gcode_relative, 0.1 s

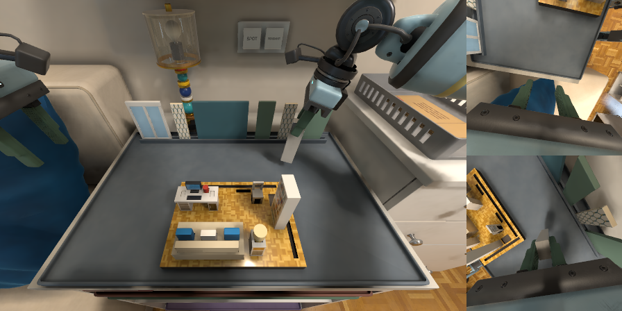R 564 -158 145, 5 23 -97, 94 -34 -3, 21. L 435 321 196, 1 -1 -100, -100 5 -1, 45. Base. Head 0 45. Camera 223 0 391, 71 0 -71, 0 -100 0

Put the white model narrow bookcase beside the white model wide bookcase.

T1 G91 G1 X-10.1 Y5.4 Z1.4 A0.1 B0.2 C8.8 S16.6
